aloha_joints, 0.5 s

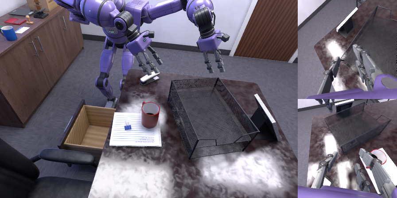R joints 155 24 -101 70 -47 41 3, 612 362 988, 11 64 -76, 90 -39 -19, 65. L joints 36 120 -1 79 85 -85 -118, 573 670 1007, 12 53 -84, 89 -44 -15, 48. Torso joints 247. Camera 1366 374 1485, -72 -3 -69, -10 99 7
[0.635, 2.100, -0.014, 1.378, 1.478, -1.477, -2.060, 0.38, 2.713, 0.424, -1.767, 1.221, -0.821, 0.714, 0.060, 0.51, 0.247]

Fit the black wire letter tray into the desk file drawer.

[0.744, 2.026, -0.187, 1.322, 1.418, -1.259, -2.477, 0.38, 2.726, 0.228, -1.846, 1.090, -0.972, 0.570, 0.602, 0.51, 0.248]
